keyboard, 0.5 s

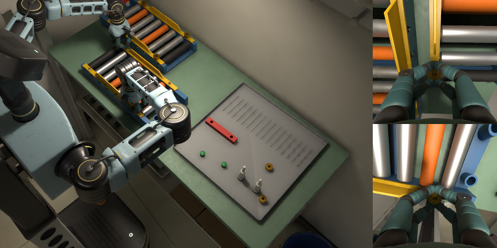R -193 1187 809, -1 100 0, 85 0 -53, 0, tips 19 -6 130, 19 6 130, -19 6 131, -19 -5 131. L -270 1187 1140, 1 100 0, -70 0 -71, 0, tips 19 2 130, 19 -5 130, -19 -7 129, -19 5 130. Base. Camera 1264, 0 85 53, 100 0 0

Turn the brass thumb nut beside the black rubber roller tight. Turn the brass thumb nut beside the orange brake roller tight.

R> r1 thumb 0 -14 4 index 0 18 6 middle 0 19 7 ring 0 -19 7 L> r1 thumb 0 14 4 index 0 -16 7 middle 0 -12 5 ring 0 15 6
